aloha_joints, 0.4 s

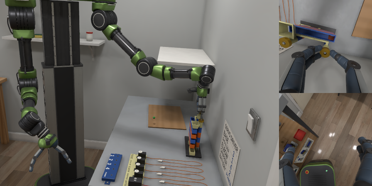R joints 4 -12 95 47 -65 61, 488 -168 810, 50 0 -87, 0 -100 0, 126, tips 0 -88 137, 12 87 139, -12 87 139. L joints 39 46 53 -35 -112 -73, 531 645 1005, 6 -3 -100, -90 43 -6, 19, tips 0 19 146, 12 -17 148, -12 -17 147. Torso joints 715. Base. Camera 1577 -265 1556, -84 42 -33, 43 90 5
[0.673, 0.795, 0.922, -0.612, -1.953, -1.279, 0.15, 0.000, 0.019, 0.146, 0.012, -0.017, 0.148, -0.012, -0.017, 0.147, 0.063, -0.207, 1.659, 0.820, -1.139, 1.073, 1.00, 0.000, -0.088, 0.137, 0.012, 0.087, 0.139, -0.012, 0.087, 0.139, 0.715, 0.000, 0.000, 0.000]

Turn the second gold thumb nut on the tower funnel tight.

[0.664, 0.708, 1.079, -0.645, -1.752, -1.685, 0.02, 0.000, 0.005, 0.140, 0.012, -0.008, 0.143, -0.012, -0.007, 0.142, 0.064, -0.207, 1.659, 0.820, -1.140, 1.072, 1.00, 0.000, -0.088, 0.137, 0.012, 0.087, 0.139, -0.012, 0.088, 0.138, 0.715, 0.000, 0.000, 0.000]
